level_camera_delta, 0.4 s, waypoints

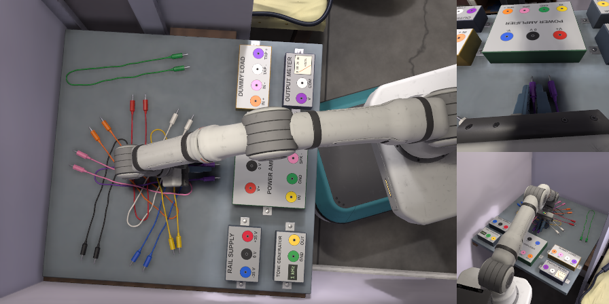R -67 1410 104, 75 67 2, 3 0 -100, 11. Base. Camera 1427, -1 100 10, 100 1 0

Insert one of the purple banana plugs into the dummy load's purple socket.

R501485503499501502489
